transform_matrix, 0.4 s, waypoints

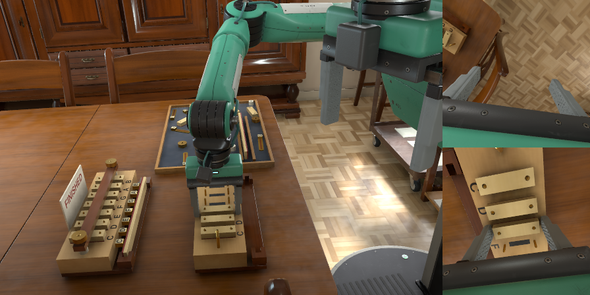R 612 67 63, 1 0 -100, 99 -14 1, 76. L 484 400 387, 0 -1 -100, -33 94 0, 110. Base. Camera 685 733 576, -12 -87 -48, -98 17 -6
right matrix: 0.135 0.991 0.005 0.612 0.991 -0.135 0.002 0.067 0.002 0.005 -1.000 0.063; gripper: 0.076
left matrix: -0.943 -0.333 -0.002 0.484 -0.333 0.943 -0.005 0.400 0.004 -0.004 -1.000 0.387; gripper: 0.110
base: 0.000 0.000 0.000

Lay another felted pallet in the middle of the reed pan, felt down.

right matrix: 0.136 0.991 0.008 0.612 0.991 -0.136 0.003 0.064 0.004 0.007 -1.000 0.085
left matrix: -0.943 -0.333 -0.002 0.483 -0.333 0.943 -0.004 0.400 0.003 -0.004 -1.000 0.388
